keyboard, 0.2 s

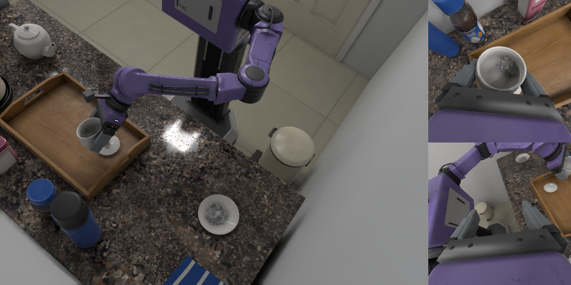R -206 682 939, 66 54 -52, -68 14 -72, 94. L -228 897 510, -52 75 -41, -34 25 90, 88. Camera 1029, 12 86 49, 99 -14 0

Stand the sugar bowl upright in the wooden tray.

L> a44 f1 w19 i2 q2 j7 x10
